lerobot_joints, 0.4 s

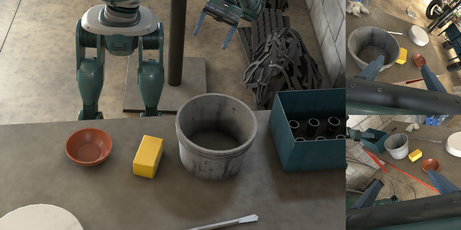R joints 81 60 -20 142 -71 85 37, 290 -132 437, 48 65 -59, 79 -62 -4, 110. L joints 1 59 37 134 -97 79 27, 408 326 336, 78 -37 -51, -24 -92 31, 86. Torso joints 446. Camera 1615 193 1257, -69 2 -72, -1 100 4
{"right_j1.pos": 80.8, "right_j2.pos": 59.6, "right_j3.pos": -19.7, "right_j4.pos": 141.6, "right_j5.pos": -70.7, "right_j6.pos": 85.0, "right_j7.pos": 37.0, "right_grip.pos": 100, "left_j1.pos": 0.9, "left_j2.pos": 58.8, "left_j3.pos": 37.1, "left_j4.pos": 134.5, "left_j5.pos": -97.3, "left_j6.pos": 78.7, "left_j7.pos": 27.0, "left_grip.pos": 78, "t1.pos": 445.7}

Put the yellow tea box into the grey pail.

{"right_j1.pos": 80.8, "right_j2.pos": 59.6, "right_j3.pos": -19.7, "right_j4.pos": 141.5, "right_j5.pos": -70.7, "right_j6.pos": 84.9, "right_j7.pos": 37.0, "right_grip.pos": 100, "left_j1.pos": 17.8, "left_j2.pos": 59.4, "left_j3.pos": 2.3, "left_j4.pos": 129.8, "left_j5.pos": -114.8, "left_j6.pos": 68.5, "left_j7.pos": 34.1, "left_grip.pos": 78, "t1.pos": 445.4}
